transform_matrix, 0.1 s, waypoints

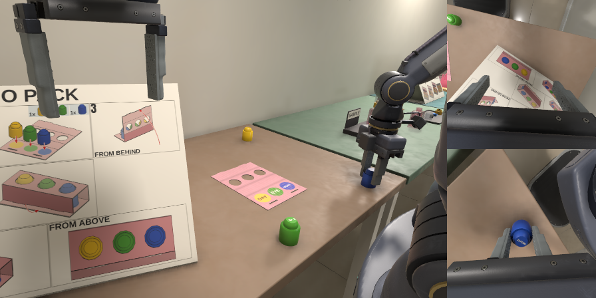R 256 -211 27, 0 0 -100, -80 60 0, 35. L 403 390 284, 0 0 -100, 0 100 0, 110. Base. Camera 103 547 356, 60 -70 -38, -75 -66 4
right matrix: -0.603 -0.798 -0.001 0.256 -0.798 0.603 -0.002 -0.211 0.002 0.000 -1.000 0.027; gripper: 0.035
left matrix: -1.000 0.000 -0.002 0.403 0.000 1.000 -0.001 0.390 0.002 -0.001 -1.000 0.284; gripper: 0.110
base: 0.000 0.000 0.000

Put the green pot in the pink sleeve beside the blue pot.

right matrix: -0.605 -0.796 0.001 0.266 -0.796 0.605 0.005 -0.200 -0.004 0.002 -1.000 0.064; gripper: 0.029
left matrix: -0.971 -0.239 -0.005 0.381 -0.239 0.971 -0.002 0.336 0.005 -0.001 -1.000 0.241; gripper: 0.070
base: 0.000 0.000 0.001
